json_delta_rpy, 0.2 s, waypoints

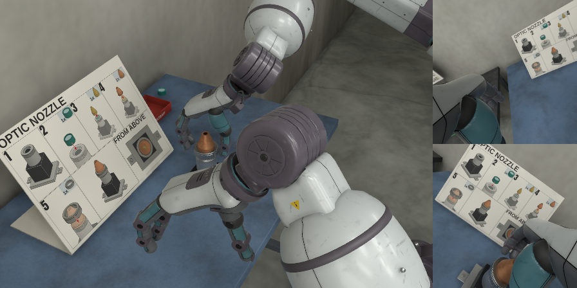R 736 70 941, 0 0 -100, 98 -20 0, 68, tips 21 13 153, 33 102 154, 9 103 154. L 626 496 1097, 0 0 -100, -100 0 0, 119, tips 21 14 152, 30 -130 154, 6 -130 154. Base. Camera 465 975 1674, 21 -76 -61, -97 -24 -3

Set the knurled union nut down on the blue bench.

{"right": {"position": {"x": -0.6, "y": -1.0, "z": -0.4}, "rotation": {"roll": 0.0, "pitch": 0.2, "yaw": 0.0}, "grip": 0.56, "thumb": {"thumb_x": 0.0, "thumb_y": 1.0, "thumb_z": 0.0}, "index": {"index_x": 0.0, "index_y": 0.0, "index_z": 1.0}, "middle": {"middle_x": 0.0, "middle_y": -1.0, "middle_z": 0.0}}, "left": {"position": {"x": 0.1, "y": 0.6, "z": -0.3}}, "base": {"forward": 0.3, "left": 0.2, "turn_left": 0.0}}
